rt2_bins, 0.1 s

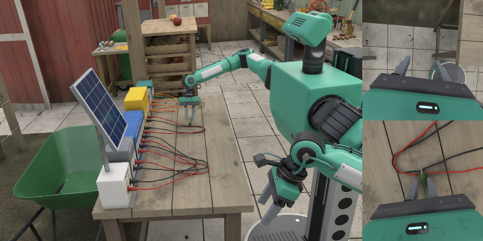R 468 -486 877, 9 41 -91, 97 -22 0, 24. L 397 448 1034, 41 -10 -91, -25 -97 0, 66. Base. Camera 647 1037 1610, -8 -90 -44, -99 12 -8

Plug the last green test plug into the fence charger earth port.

0 128 130 124 128 128 128 199 128 128 128 128 128 128 101 128 128 128
